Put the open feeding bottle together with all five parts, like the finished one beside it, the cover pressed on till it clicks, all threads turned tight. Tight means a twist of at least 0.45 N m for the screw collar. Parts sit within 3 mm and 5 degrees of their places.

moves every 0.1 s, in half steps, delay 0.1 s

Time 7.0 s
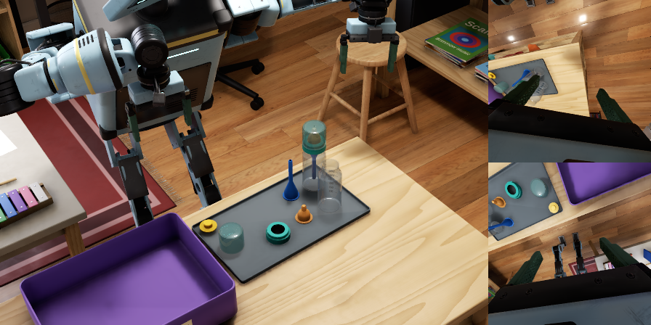C540 R443756577499600500409499458110e368714564 L562765640494598479599508508110e565745721

L473498468497524489500e512506464
Re501500501 L474494469498522487500e511502463
L474492472500520489500e511496463
L476492473498520490500e508496466
L476490476497518489500e507492470
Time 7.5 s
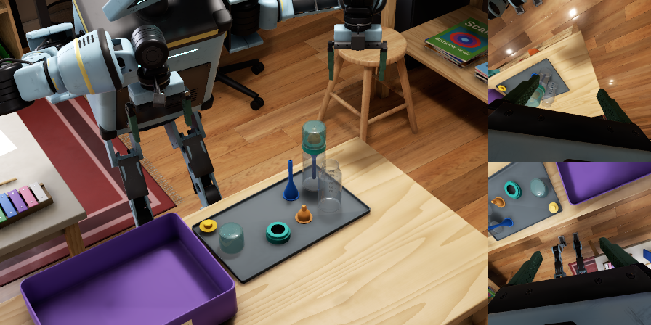C540 R443756577499600500409499458110e368714565 L555763631500598478599497487110e568746710

L479490479498516487500e505490472
L481490482500516489500e505490474
L483490483500514489500e504490473
L486490486500512492500e504490479
L489492489500510492500e503492483
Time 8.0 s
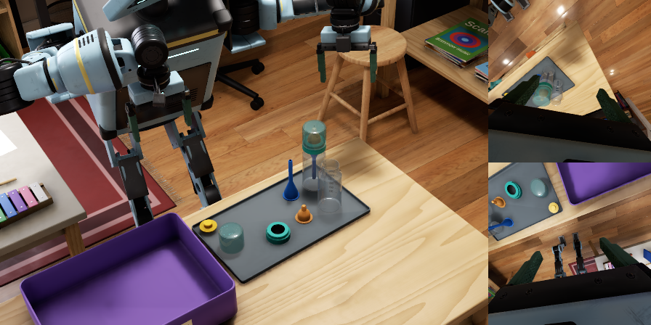C540 R443756577499600500409499458110e368714565 L550761626507597477595487473110e569743703

L491494492500508492500e501492484
L493494493500506494500e501494487
L494496494500504497500e501494493
L496498496500502497500e501496496
Re501506499 Le499496499
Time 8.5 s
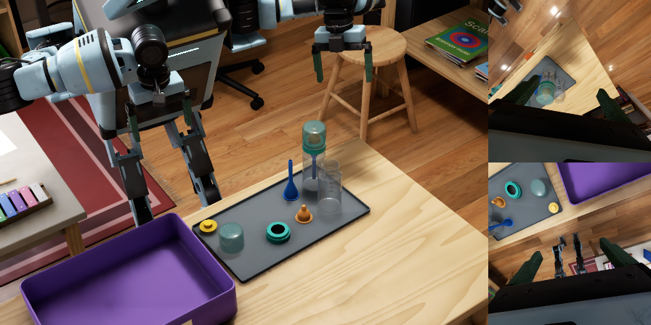C540 R443756577499600500409500458110e368713565 L548759624511597477593482468110e569741700

hold
hold
hold
hold
B501501500
B503505500
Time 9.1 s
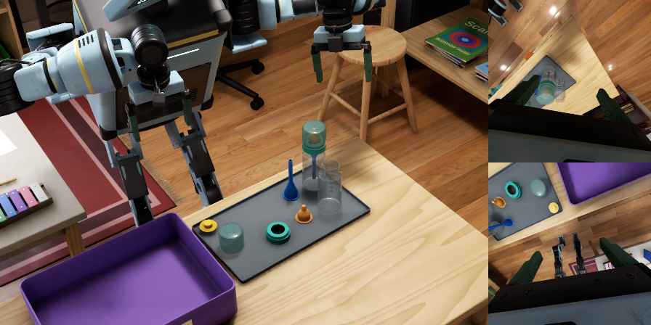C540 R443756577499600500409500458110e368714564 L548759624511597477593482468110e569741700

B505512500
B508518500
B511523500
B513527500
B515530500
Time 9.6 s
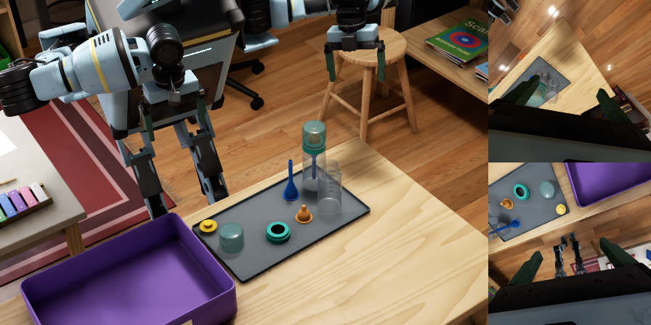C540 R452756577499600500409500458110e376714564 L558759624511597477593482468110e577741700

B516533500
B517535501
B517535501
B517535500
B516533500
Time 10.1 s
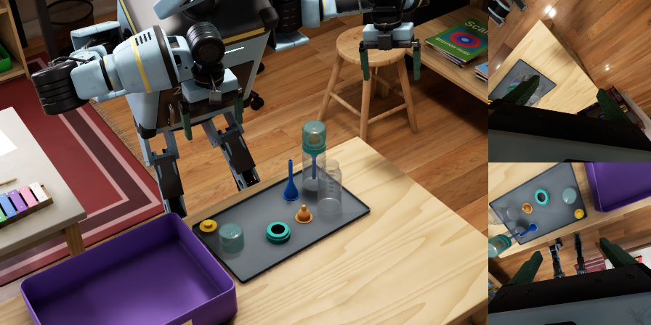C540 R476756577499600500410499457110e400714564 L581759624511597477593482468110e602741700

B515530500
B513527500
B511522500
B508517500
B506512500
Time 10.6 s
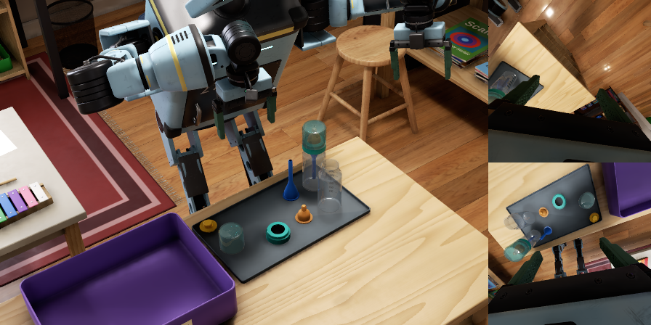C540 R491756576499600500410499457110e416714564 L597759624511597477593482468110e617741700

hold
hold
hold
hold
hold
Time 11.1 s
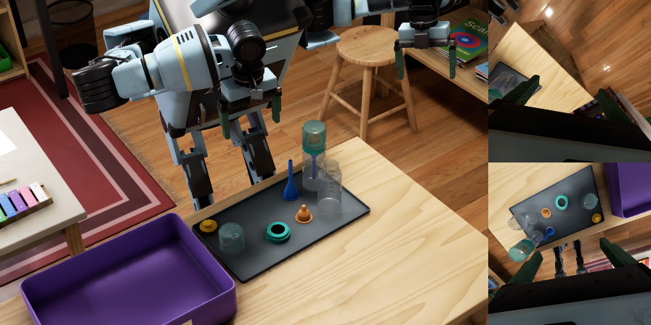C540 R492756576499600500410500457110e417714563 L597759624511597477593482468110e618741700

R504504501499496499500
R516520510497478492500
R531540522496456482487
R553566535490430473500
R567584543483410466465e511558480
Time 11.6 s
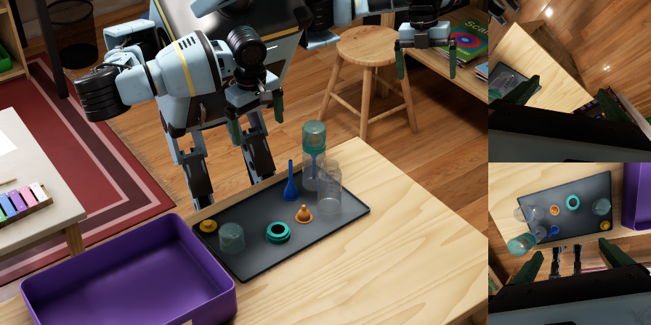C540 R499765581512599498428507431097e418721561 L598759624511597477593482468110e618741700

R570594546476406465500
R564592543471414466464
R547578535477436475500
R529556519484464485483
R513532507493484493500
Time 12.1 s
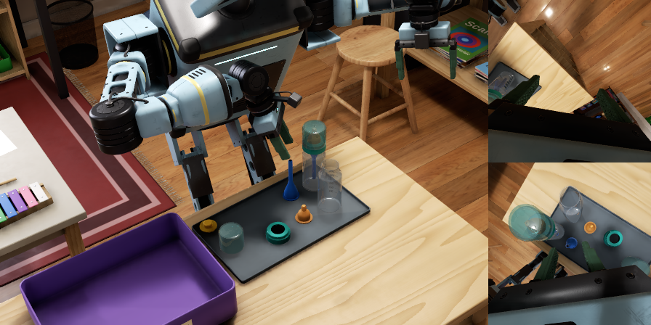C540 R513787591539592496489501401040e423737557 L598759624511597477593482468110e618741700

R503512503
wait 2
R500500500500500500500
hold
R500504500
R503524503
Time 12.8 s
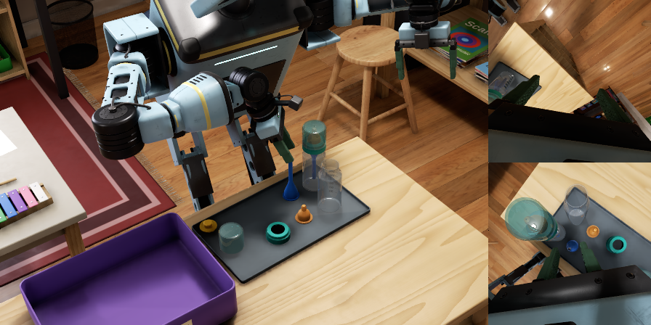C540 R514788592540591497492500400040e423738557 L598759624511597477593482468110e618741700

R506546506500500497500
R504552504e504526499
R501546501
R500526500
R500510500
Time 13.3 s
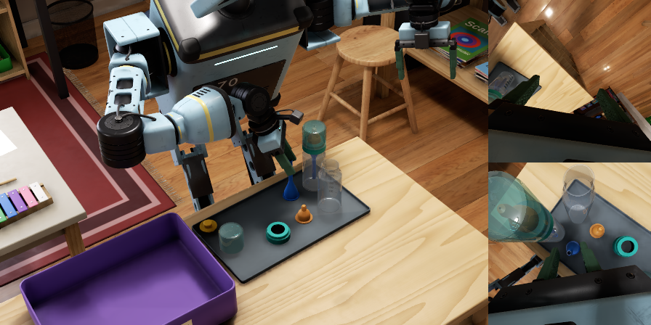C540 R514799593541591497492500400040e424744557 L598759624511597477593482468110e618741700

hold
R500502500
R500500500500500500468
R500500500
hold
hold
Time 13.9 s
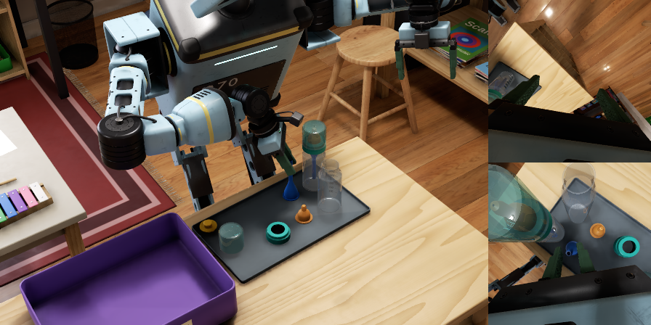C540 R514800592542591497492500400020e424745557 L598759624511597477593482468110e618741700

hold
hold
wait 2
R497478497501502499500 L481498490492498514500
R493454493504504496500 L459494479485494530496
R480430483514512486500 L437490470477490547500
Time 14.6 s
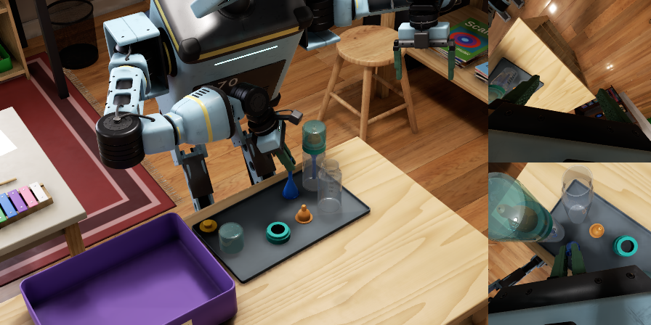C540 R514795592543590497490502400009e422742557 L594759621501596471595490471110e618741701

R467416471527524473500 L423488461472488560488
R454414455539532460500 L416484457471488567500
R450422448550536454500e345530539 L415480456471490570493
R464426451562536451500e368534547 L415478456473490571500
R490428462567534451500 L416478457475492571492
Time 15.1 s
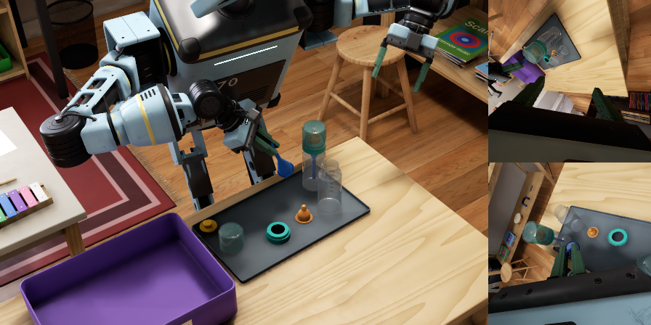C540 R503773580573567513471548417009e387747564 L571754610454570446589541477091e618745708

R518428473573530451500 L417478459477494572500
R541426481577524452500 L419476457477496572492
R555424489580516455500 L419474457478500571500
R564426495577510458500 L422474457481502568492
R558442498563504467500 L437480461487500554500
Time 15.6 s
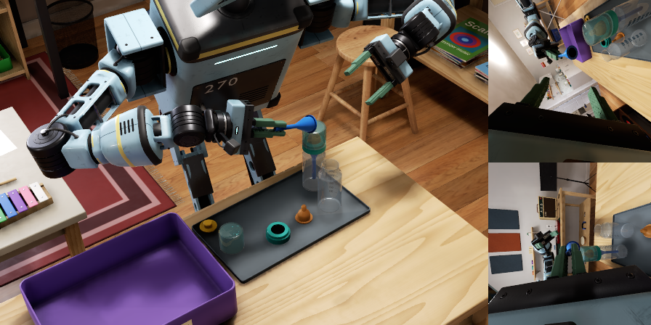C540 R514752576595516526489597477009e386759565 L549748598425516436547581466067e618753704

R544460501545500477500 L453488471491500538497
R524478504524500487500 L473494485493502518500
R510492504510500493500 L490498496
R503498503 L497498500500500500500
hold
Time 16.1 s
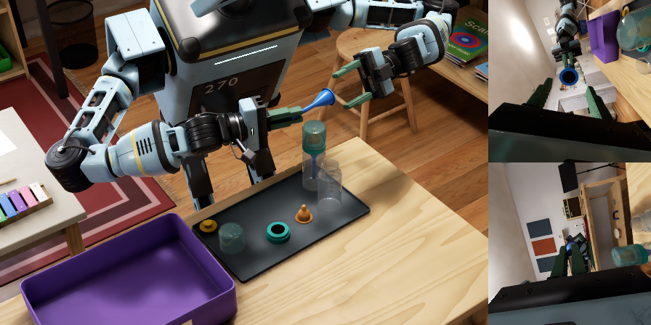C540 R520747576596499527501600500009e392766564 L542746594424500436532587462064e618760697

hold
hold
L484500493500498500500
L470500485501496499500
L469500481
L473500482
